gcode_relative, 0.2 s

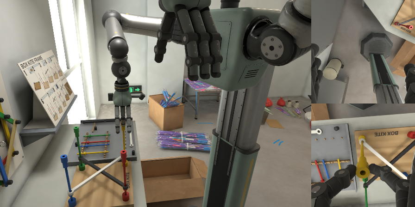R 406 -184 262, 1 1 -100, 33 95 1, 16, tips 0 -19 145, 23 86 142, 0 15 146, -23 79 144. L 441 260 603, 0 0 -100, 0 -100 0, 126, tips 0 76 145, 23 -74 147, 0 -74 147, -23 -74 147. Base. Camera 657 570 670, -44 -81 -38, -88 47 2

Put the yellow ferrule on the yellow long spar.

T1 G91 G1 X0.1 Y-0.3 Z-2.0 A0.0 B0.0 C0.0 S1.1
T2 G91 G1 X-0.2 Y-0.3 Z0.1
